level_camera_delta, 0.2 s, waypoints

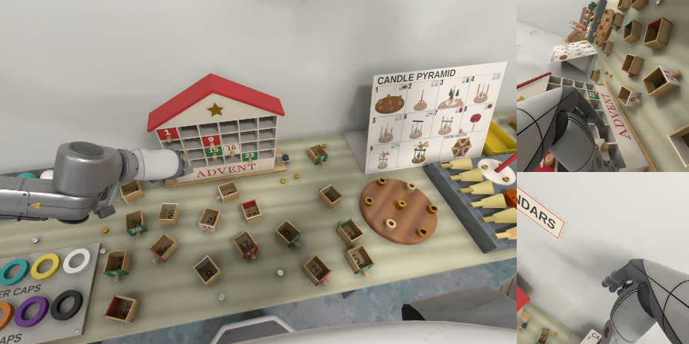R 224 78 500, 0 100 0, -18 0 98, 104, tips 9 -10 133, 25 112 135, 7 113 135, -11 113 131. L -219 521 390, -12 83 55, -98 0 -21, 34, tips 13 -16 134, 16 -85 135, 7 -47 80, -11 -43 72. Base. Camera 659, 0 80 60, 100 0 0

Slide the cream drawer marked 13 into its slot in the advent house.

R499500500500500500500 L472509498500500500501t500500500i500500500m500500499r500500500 B500501500
